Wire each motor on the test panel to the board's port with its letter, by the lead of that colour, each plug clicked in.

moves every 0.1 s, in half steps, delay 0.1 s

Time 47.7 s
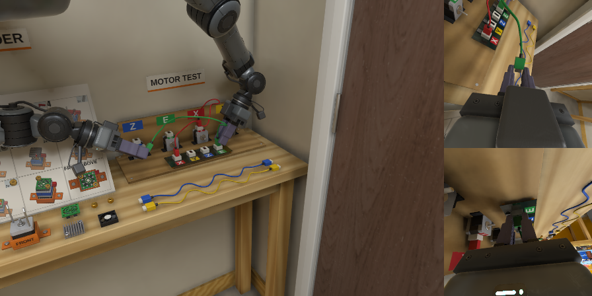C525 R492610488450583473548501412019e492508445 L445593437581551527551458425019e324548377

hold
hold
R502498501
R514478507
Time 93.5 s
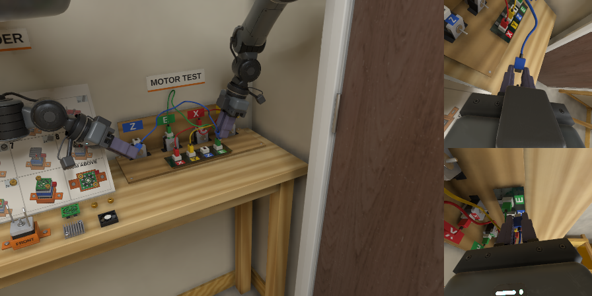C525 R492600481462592491551513415019e527491428 L437593437569564533565465432019e324546370

R452510506471504516500
R456520506479502514500
R470530505489500508500
R493520501496500503500
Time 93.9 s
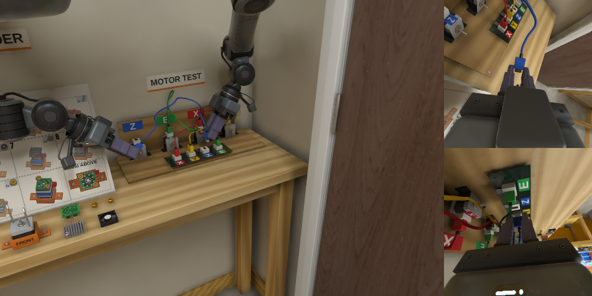C525 R483602482451583474548501412019e510497441 L437593437569564533565465432019e324546370

R500506500
hold
hold
hold
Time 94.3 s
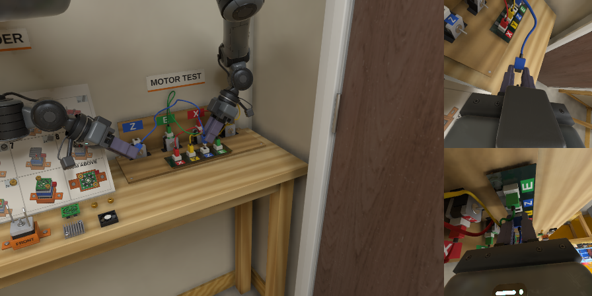C525 R482605483450582473548500412019e506500442 L437593437569564533565465432019e324546370

hold
hold
hold
R500508500
R500514500
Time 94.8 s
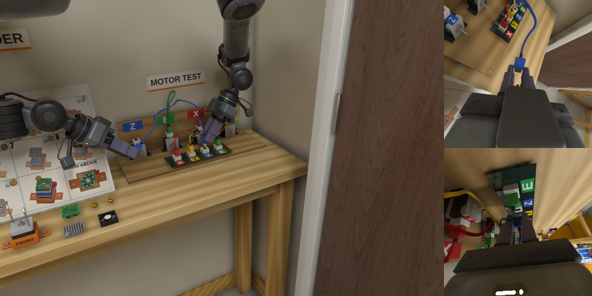C525 R482605483450582473548500412019e506500442 L437593437569564533565465432019e324546371

R498516499
R500514500
R498514499
R497516496
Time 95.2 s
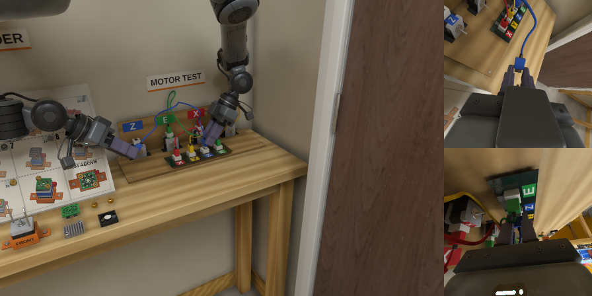C525 R482608483450582473548500412019e503502443 L438593437569564533565465432019e324546370

R500518496
R499524493
hold
R499518493
